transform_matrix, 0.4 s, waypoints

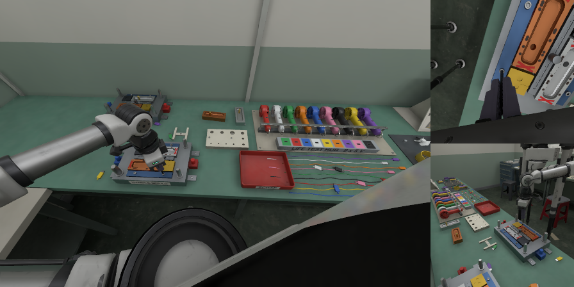R 569 49 106, 0 0 -100, 99 15 0, 4. Base. Head -22 52. Camera 239 -28 593, 57 -23 -79, -38 -93 0
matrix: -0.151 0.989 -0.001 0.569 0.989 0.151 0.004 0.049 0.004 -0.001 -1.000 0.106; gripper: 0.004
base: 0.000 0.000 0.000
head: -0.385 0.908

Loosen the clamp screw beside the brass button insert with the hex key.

matrix: -0.092 0.996 0.008 0.570 0.996 0.092 0.008 0.050 0.008 0.009 -1.000 0.114; gripper: 0.000
